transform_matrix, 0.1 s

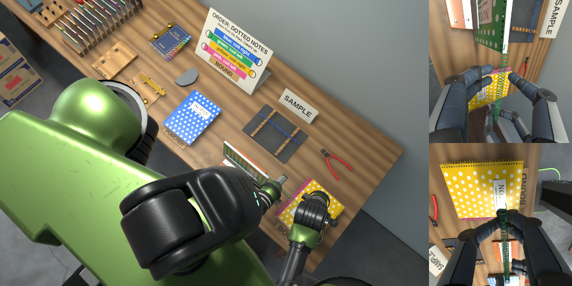R 376 -147 144, 0 1 -100, -100 2 0, 0, tips 0 0 142, 12 2 145, -12 3 145. L 370 -23 167, 53 -1 -85, 85 -3 53, 26, tips 0 22 145, 12 -21 146, -12 -21 146. Base. Camera 33 -53 1336, 26 23 -94, 65 -76 -1
right matrix: -0.025 -1.000 -0.001 0.376 -1.000 0.025 0.010 -0.147 -0.010 0.001 -1.000 0.144; gripper: 0.000; thumb: 0.000 0.000 0.142; index: 0.012 0.002 0.145; middle: -0.012 0.003 0.145
left matrix: 0.037 0.845 0.533 0.370 0.999 -0.035 -0.014 -0.023 0.006 0.533 -0.846 0.167; gripper: 0.026; thumb: 0.000 0.022 0.145; index: 0.012 -0.021 0.146; middle: -0.012 -0.021 0.146
base: 0.000 0.000 0.000

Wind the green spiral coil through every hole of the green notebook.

right matrix: -0.027 -1.000 -0.002 0.376 -1.000 0.027 0.010 -0.147 -0.010 0.003 -1.000 0.144; thumb: 0.000 0.016 0.131; index: 0.012 -0.014 0.137; middle: -0.012 -0.012 0.137
left matrix: 0.043 0.565 0.824 0.370 0.999 -0.029 -0.033 -0.025 0.005 0.825 -0.566 0.166; middle: -0.012 -0.020 0.146
